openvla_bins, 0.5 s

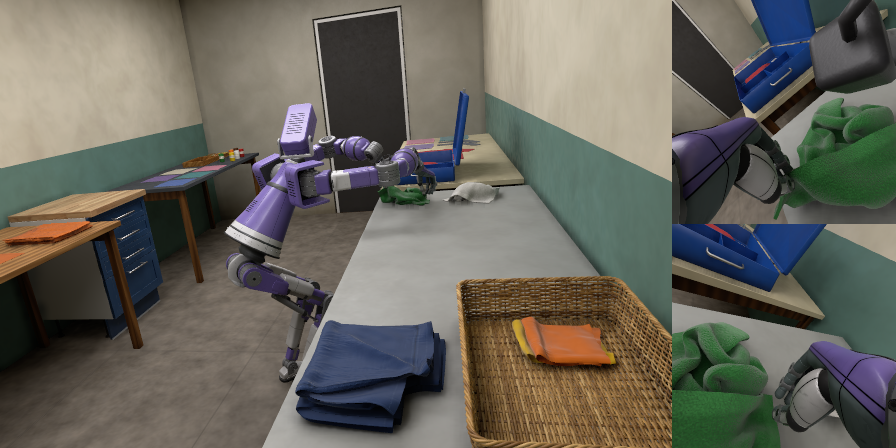R 433 -155 2302, 12 95 30, 79 -27 55, 9, tips 14 35 124, 21 59 125, 4 58 125, -12 59 122. L 248 -188 2368, 12 95 30, -33 32 -89, 0, tips 16 -41 123, 21 -56 126, 4 -54 125, -12 -49 121. Base. Camera 608, -12 -95 -28

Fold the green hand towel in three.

126 129 124 125 107 122 67 128 123 128 128 133 128 128 134 128 128 132 128 128 129 128 128 128 128 0 128 128 128 128 128 128 128 128 128 128 128 128 128 128 128
